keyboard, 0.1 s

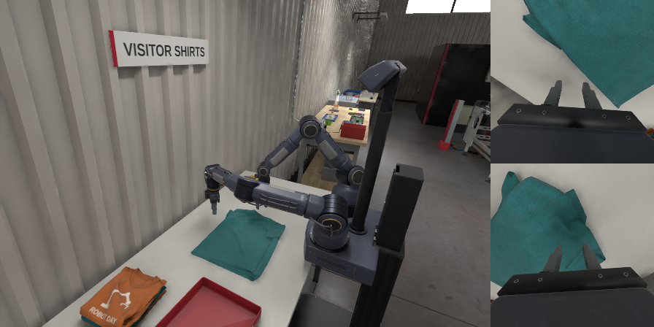R 122 776 1245, 0 100 0, 90 0 43, 40. L -135 776 1192, 0 100 0, 23 0 -97, 40. Base. Camera 889, 2 39 92, 100 -4 0

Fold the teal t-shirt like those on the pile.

B -3 14 -1.8
